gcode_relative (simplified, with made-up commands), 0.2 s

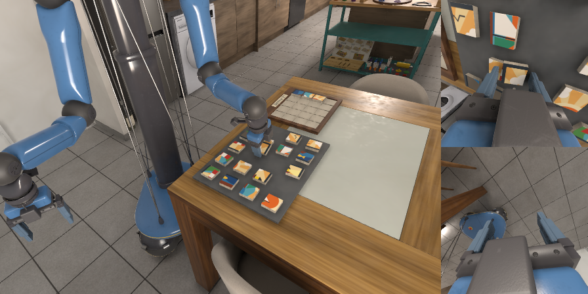R 445 -458 855, 0 0 -100, 0 -100 0, 94. L 442 269 796, -16 28 -95, 41 -86 -32, 66. Base. Camera 1068 -208 1452, -69 33 -64, 49 87 -8

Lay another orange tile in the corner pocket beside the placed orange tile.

T2 G91 G1 X0.0 Y0.1 Z0.3 A0.0 B0.0 C0.0 S35.9
